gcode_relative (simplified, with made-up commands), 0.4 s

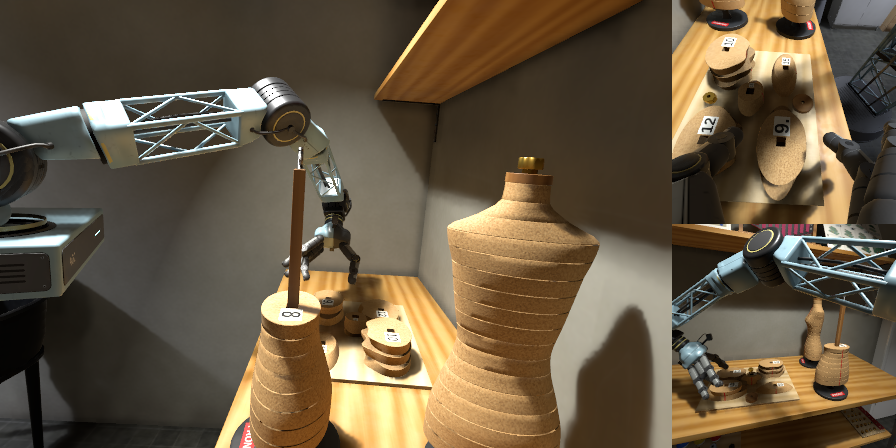R 733 190 117, -30 -64 -70, -91 42 1, 109, tips 0 -68 176, 30 124 157, 0 64 178, -30 123 159. Camera 329 -735 449, 40 90 -17, 92 -40 7

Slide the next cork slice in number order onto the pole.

G91 G1 X0.1 Y-0.3 Z-47.0 A0.0 B0.1 C-0.5 S103.1
M100 (thumb) 0.0 3.6 0.0
M100 (middle) 0.0 -4.4 0.0
